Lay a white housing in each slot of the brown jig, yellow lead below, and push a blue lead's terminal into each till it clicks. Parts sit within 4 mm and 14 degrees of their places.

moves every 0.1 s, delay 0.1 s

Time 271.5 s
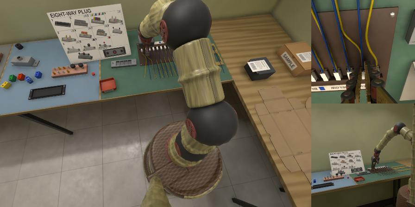C565 R486676431493588546401500485005e518554319

R536483503500500500504
R547491505
R553499506
R555501506
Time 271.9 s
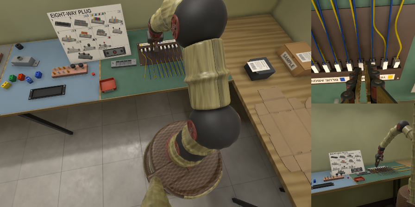C565 R501670433493588546401500485005e523550316

R554501506
R554500505
R554500505500499499500
R554500505
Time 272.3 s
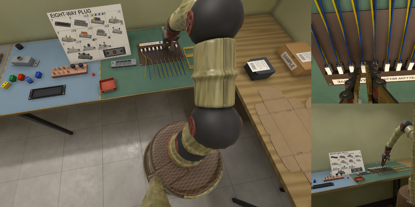C565 R524671435493588546401500485009e531550317

R553501505
R553500505
R554500505
R554499506
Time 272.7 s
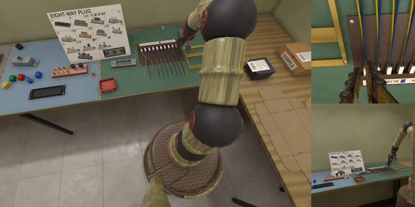C565 R546672438492589546401500484009e539552319

R553500505
R553500505
R553500505
R553500505
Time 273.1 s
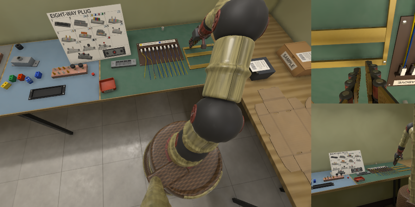C565 R568673440492589546401500484009e548555322

R552500505500499500500
R553500504
R551500504
R547500504
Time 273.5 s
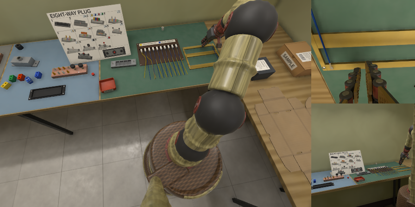C565 R590674442491589545401499483009e558560326

R539499503
R528499502501500499500
R516498501
hold
